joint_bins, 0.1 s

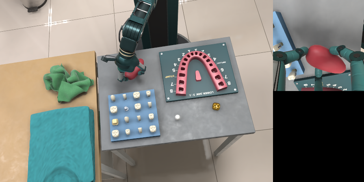R joints 16 -8 113 -13 -68 -160, 371 -105 68, -2 1 -100, -82 57 3, 56, tips 0 -35 152, 32 19 152, -32 19 152. Torso joints 777. Base. Camera 868 64 1110, -36 -13 -92, -3 99 -12

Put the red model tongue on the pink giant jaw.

108 126 129 126 127 132 72 128 128 128 128 128 128 128 128 128 128 128 128 128
